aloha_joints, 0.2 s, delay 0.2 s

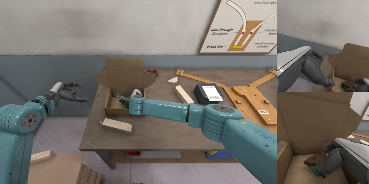R joints 62 6 -89 73 9 -63 129, 574 57 833, 28 48 -83, 87 -49 0, 25, tips 15 19 124, 15 73 125, 6 45 63. L joints 3 19 8 135 25 -68 62, 479 241 1005, 48 -63 -61, -82 -57 -6, 52, tips 15 -1 124, 16 -92 125, 6 -44 75. Torso joints 328. Base. Head 0 48. Camera 140 0 1382, 67 0 -74, 0 -100 0
[0.049, 0.330, 0.133, 2.359, 0.444, -1.185, 1.087, 0.54, 0.015, -0.001, 0.124, 0.016, -0.092, 0.125, 0.006, -0.044, 0.075, 1.088, 0.098, -1.558, 1.272, 0.155, -1.094, 2.256, 0.26, 0.015, 0.019, 0.124, 0.015, 0.073, 0.125, 0.006, 0.045, 0.063, 0.328, 0.000, 0.000, 0.000, 0.003, 0.838]

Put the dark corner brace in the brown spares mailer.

[0.390, 0.415, -0.062, 2.215, 0.548, -1.290, 0.971, 0.25, 0.015, -0.020, 0.124, 0.016, -0.070, 0.125, 0.006, -0.043, 0.075, 1.161, 0.149, -1.540, 1.415, 0.233, -1.185, 2.227, 0.36, 0.015, 0.013, 0.124, 0.015, 0.080, 0.125, 0.006, 0.044, 0.069, 0.329, 0.000, 0.000, 0.000, 0.003, 0.838]
